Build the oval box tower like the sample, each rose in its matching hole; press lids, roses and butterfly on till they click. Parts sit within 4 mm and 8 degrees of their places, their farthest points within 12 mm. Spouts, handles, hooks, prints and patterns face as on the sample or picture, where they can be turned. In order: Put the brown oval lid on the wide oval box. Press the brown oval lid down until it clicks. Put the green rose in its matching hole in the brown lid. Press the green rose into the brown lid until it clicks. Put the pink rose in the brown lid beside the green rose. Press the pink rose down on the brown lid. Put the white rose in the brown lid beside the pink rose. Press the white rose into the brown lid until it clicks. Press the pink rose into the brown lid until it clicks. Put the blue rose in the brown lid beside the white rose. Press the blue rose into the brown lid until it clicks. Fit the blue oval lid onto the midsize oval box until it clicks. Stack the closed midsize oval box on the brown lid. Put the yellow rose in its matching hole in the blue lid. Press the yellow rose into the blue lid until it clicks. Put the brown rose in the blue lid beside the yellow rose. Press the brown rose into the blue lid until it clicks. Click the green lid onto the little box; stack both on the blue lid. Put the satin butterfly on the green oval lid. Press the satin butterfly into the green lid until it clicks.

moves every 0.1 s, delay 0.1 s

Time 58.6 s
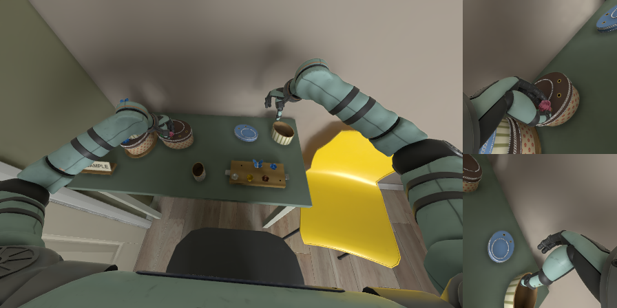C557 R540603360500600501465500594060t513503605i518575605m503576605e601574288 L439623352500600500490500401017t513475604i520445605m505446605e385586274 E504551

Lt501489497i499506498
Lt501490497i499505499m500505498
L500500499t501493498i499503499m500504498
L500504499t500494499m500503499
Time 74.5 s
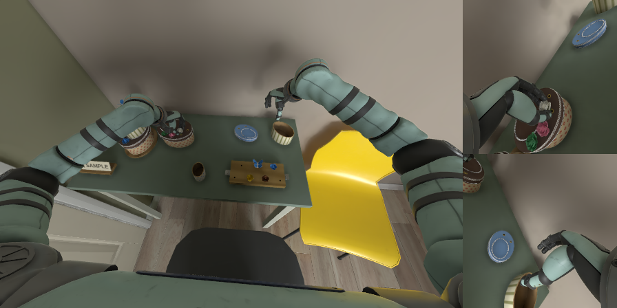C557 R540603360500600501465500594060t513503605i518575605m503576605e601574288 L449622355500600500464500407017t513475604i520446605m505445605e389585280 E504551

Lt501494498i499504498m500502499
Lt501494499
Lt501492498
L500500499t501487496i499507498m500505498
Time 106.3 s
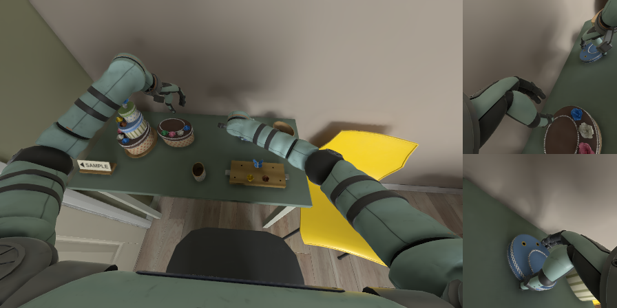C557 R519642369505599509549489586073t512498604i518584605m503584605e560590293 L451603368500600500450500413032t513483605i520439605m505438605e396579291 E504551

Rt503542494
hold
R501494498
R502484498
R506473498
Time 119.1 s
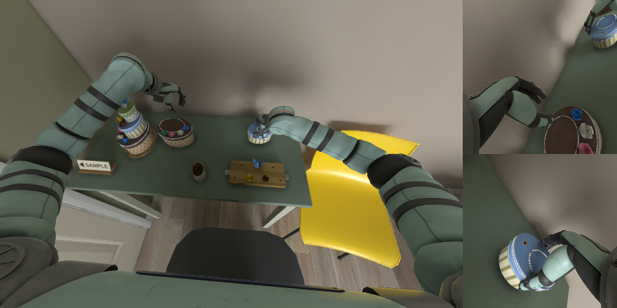C557 R533630361503599511479490597075t512497604i518585604m503584605e595585286 L451603367500600500450500413032t513483605i520439605m505438605e396579291 E504551

R486499498500481500500
R486498498500481500500
R486498498500482500500
R486498497500482501500
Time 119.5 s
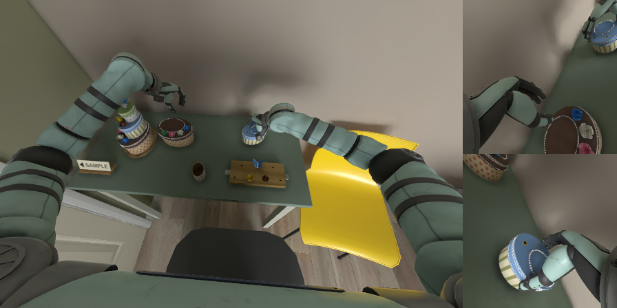C557 R527631361501599511452491587075t512497604i518585604m503584605e594582288 L451603367500600500450500413032t513483605i520439605m505438605e396579291 E504551

R486498498500482501500
R485498498500481500500
R485499498500481500500
R487499498500482500500
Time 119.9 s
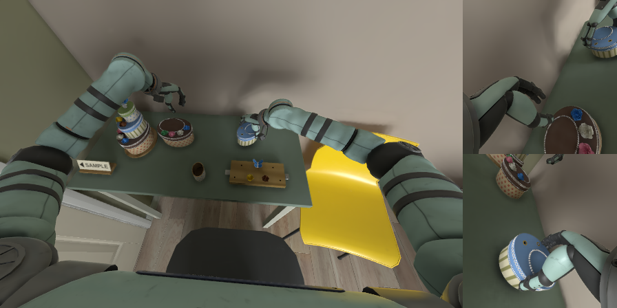C557 R520631361497599510430491571075t512497604i518585604m503584605e592580291 L451603367500600500450500413032t513483605i520439605m505438605e396579291 E504551

R487498498500482500500
R488498498500481500500
R489498498500481500500
R491498499500482500500
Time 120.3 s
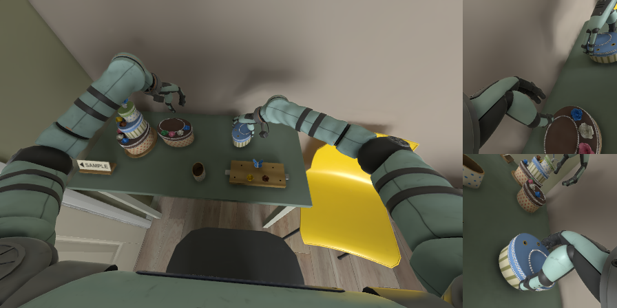C557 R514631360495599509413491548075t512497604i518585604m503584605e586579294 L451603367500600500450500413032t513483605i520439605m505438605e396579291 E504551

R493499499500482500500
R494499499500482500500
R493499498501483500500
R488500497501490500500
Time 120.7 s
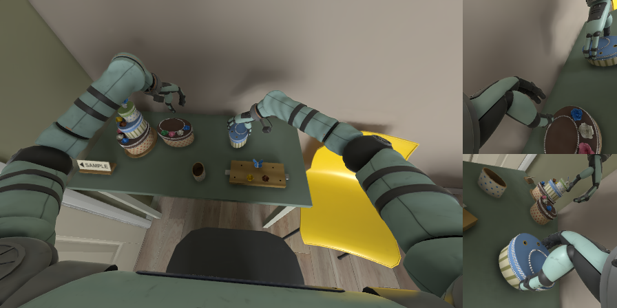C557 R510631360492599507403491522075t512497604i518585604m503584605e579580296 L451603367500600500450500413032t513483605i520439605m505438605e396579291 E504551

R485501497
R489504498
R496506499
R500504498
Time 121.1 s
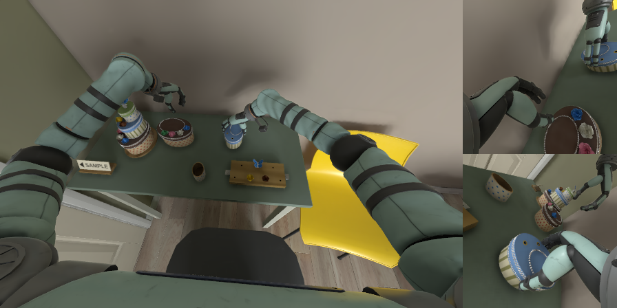C557 R505633360492599507401491514075t512497604i518585604m503584605e572581297 L451603367500600500450500413032t513483605i520439605m505438605e396579291 E504551

hold
hold
hold
R500501499t501510501i500493501m500497500
R498501500t500501500i500500501m500500501
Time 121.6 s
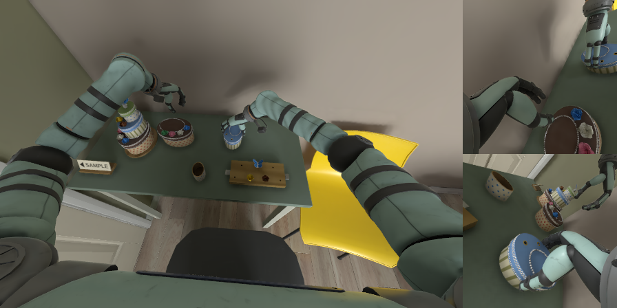C557 R504633360492599507401491514075t512497604i517585604m502584605e572581297 L451603368500600500450500413032t513483605i520439605m505438605e396579291 E504551

Rt500499500i500501500m500501500
Rt500499500i500501500m500502500
Rt500498500i500501500m500502500
Rt500498500i500502500m500503500
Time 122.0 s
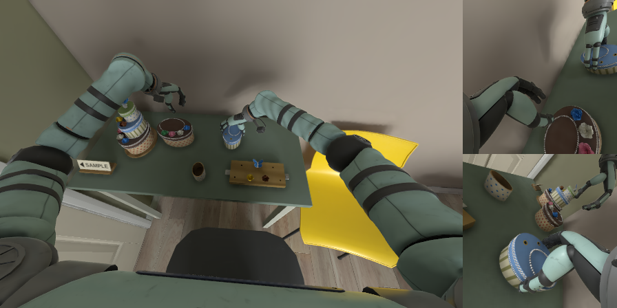C557 R503634360492599507401491514080t512494604i518588604m502586605e571581297 L451603368500600500450500413032t513483605i520439605m505438605e396579291 E504551

Rt500494499i500503499m500503500
R501499498t501494499m501502500
Rt501496499
Rt501500500i500499501
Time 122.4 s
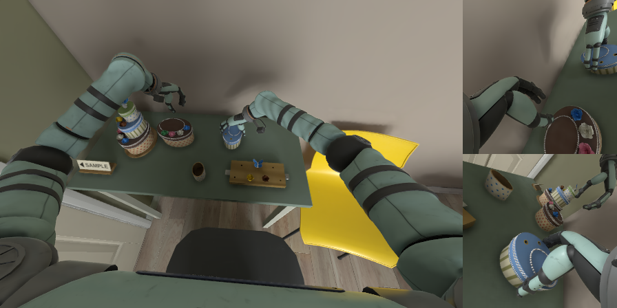C557 R503634360492599507401491514081t512489603i518591603m503589606e571581297 L451603367500600500450500413032t513483605i520439605m505438605e396579291 E504551

hold
hold
hold
Ri500498501
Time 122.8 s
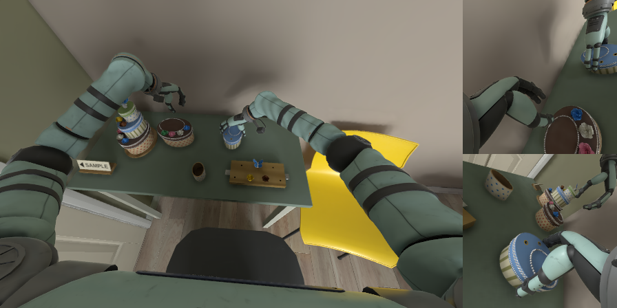C557 R503634360492599507401491514081t513489603i518590604m503589606e571581297 L451603367500600500450500413032t513483605i520439605m505438605e396579291 E504551

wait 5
Rt500501501
hold
Ri500498501
Rt500503501
hold
hold
R501489498
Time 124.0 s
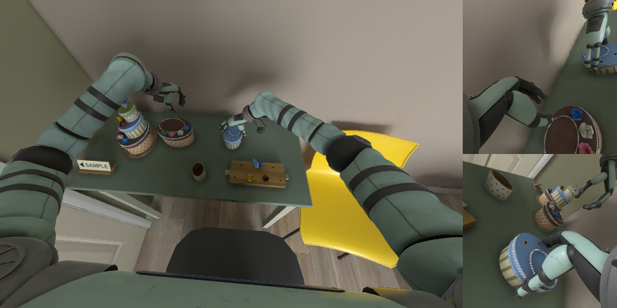C557 R503634360492599507401491514081t513489603i518590604m503589606e571581297 L451603367500600500450500413032t513483605i520439605m505438605e396579291 E504551

R501480498
R502478498e504488505
R504481496e506489504
R510483492500501500500
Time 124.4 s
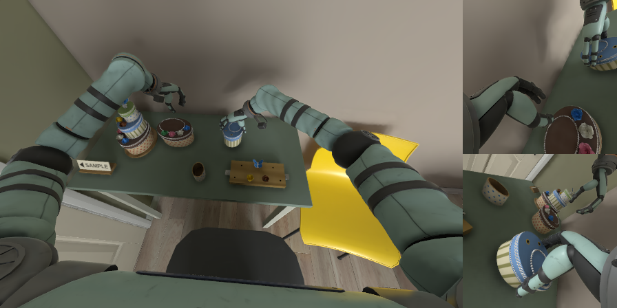C557 R504627360492599507401491514081t513489603i518589604m503589606e573578298 L451603367500600500450500413032t513483605i520439605m505438605e396579291 E504551

R515484487499503500500
R515487488499509500500t500502500
R512490490499514499500
R512490490498517499500
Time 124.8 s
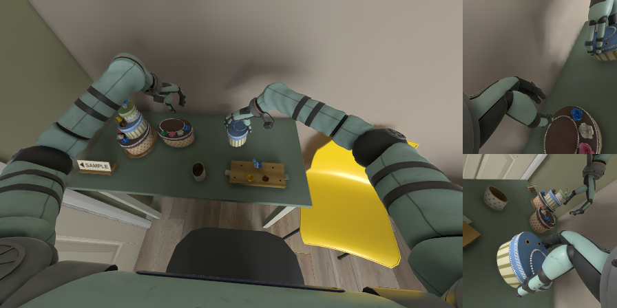C557 R509622356493600507403492524081t513490603i518589604m503589606e583575296 L451603367500600500450500413032t513483605i520439605m505438605e396579291 E504551

R513489488498518500500
R516487486498517500500t500499500i500501500
R520485484498517500500t500498500
R521485483498518500500
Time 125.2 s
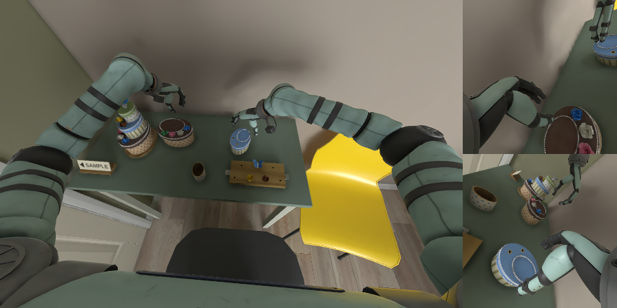C557 R515617351496600506413494548081t513491603i518588605m503589606e594570293 L451603368500600500450500413032t513483605i520439605m505438605e396579291 E504551

R521485483498518500500
R520485483498518499500
R520485484498518499500
R519486484498518500500
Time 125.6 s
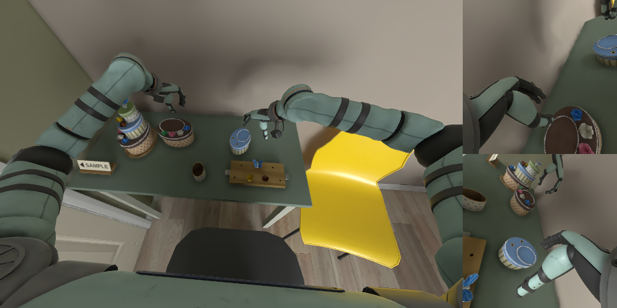C557 R524611344498600505429495571081t513489603i518588605m503589606e605564288 L450603368500600500450500413032t513483605i520439605m505438605e396579291 E504551

R518487485498518500500
R516489487498518499500
R513490489498517499500
R511491490498515499500
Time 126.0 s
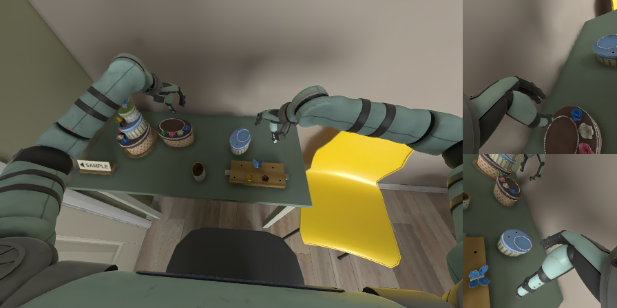C557 R532606338500600503451497587081t513489603i518588605m503589606e611559284 L450603368500600500450500413032t513483605i520439605m505438605e396579291 E504551

R511492490498512499500
R512493490499507500500
R512494490
R508496493
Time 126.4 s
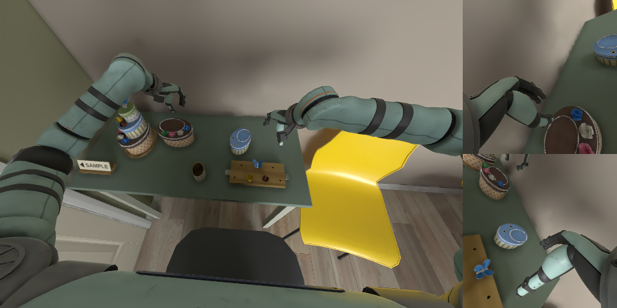C557 R537603334500600501465499594081t513489603i518588605m503589606e614556282 L451603368500600500450500413032t513483605i520439605m505438605e396579291 E504551

hold
hold
hold
hold
